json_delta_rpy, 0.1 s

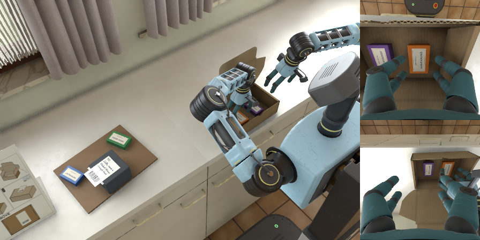R 386 -172 200, 26 1 -97, -1 100 0, 81, tips 19 -49 131, 19 48 131, -19 48 131, -19 -48 131. L 449 -35 58, 1 0 -100, -3 100 0, 56, tips 19 36 131, 19 -36 131, -19 -36 131, -19 36 131. Base. Camera -215 674 1119, 56 -34 -76, -57 -82 -5

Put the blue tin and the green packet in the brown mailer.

{"left": {"position": {"x": 0.8, "y": 0.3, "z": 8.4}}}
